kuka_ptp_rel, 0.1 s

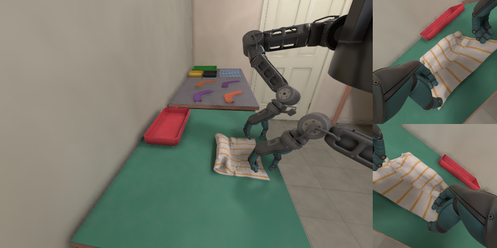R joints 86 14 -127 125 -148 83 -51, 333 -10 38, -3 0 -100, 100 -1 -3, 32, tips 15 23 125, 21 71 126, 4 70 126, -12 71 122. L joints -24 34 -17 139 6 -70 27, 335 192 40, -3 1 -100, -98 18 3, 32, tips 15 -24 124, 21 -70 125, 4 -71 125, -13 -71 122. Torso joints 360. Camera 508 703 487, 18 -86 -48, -98 -19 -4

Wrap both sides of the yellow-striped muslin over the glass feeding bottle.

R: PTP_REL {A1 -0.22, A2 -0.13, A3 -0.12, A4 -0.13, A5 -0.16, A6 0.02, A7 0.14}
L: PTP_REL {A1 -0.27, A2 0.00, A3 -0.07, A4 -0.19, A5 -0.22, A6 0.38, A7 0.07}
